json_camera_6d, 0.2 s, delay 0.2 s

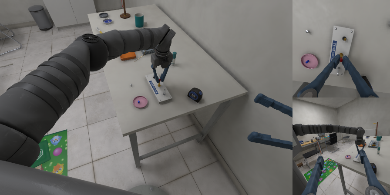R 304 51 396, -86 -34 38, 51 -68 52, 124. L 75 -101 806, 0 62 79, 93 -29 22, 9. Camera 640, 0 -62 -79
{"right": {"position": [0.304, 0.051, 0.396], "rotation": [-0.082, -0.645, -0.760, 0.509, -0.683, 0.524], "gripper": 0.124}, "left": {"position": [0.075, -0.101, 0.806], "rotation": [-0.365, -0.732, 0.576, 0.931, -0.288, 0.224], "gripper": 0.009}}

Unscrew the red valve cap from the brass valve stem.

{"right": {"position": [0.304, 0.051, 0.396], "rotation": [-0.082, -0.645, -0.760, 0.509, -0.682, 0.525], "gripper": 0.124}, "left": {"position": [0.075, -0.101, 0.806], "rotation": [-0.700, -0.561, 0.442, 0.714, -0.551, 0.432], "gripper": 0.000}}
